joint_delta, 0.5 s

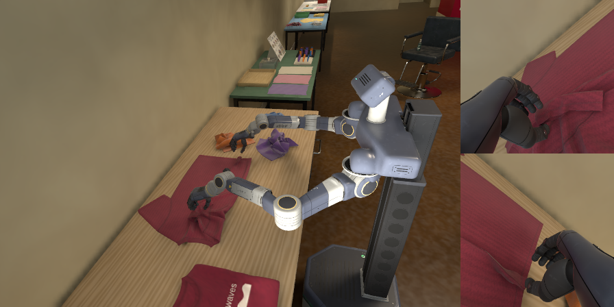R joints 39 73 -72 72 45 -60 31, 688 -234 903, 16 1 -99, 99 1 16, 30, tips 15 25 124, 21 69 125, 4 69 125, -13 68 122, -27 71 109. L joints 38 86 -90 60 68 -45 28, 721 252 904, 16 -1 -99, -99 5 -16, 28, tips 15 -25 124, 21 -67 125, 4 -68 125, -13 -67 122, -27 -72 109. Torso joints 500. Base. Camera 216 1125 1801, 30 -79 -54, -95 -30 -9

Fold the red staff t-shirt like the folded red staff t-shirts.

R514491491539526432508488t500505500i500496500m500496500r500497500l500496500 L622497490593540447470492t500496500i500502501m500503500r500503500l500504500 T502 B500500500
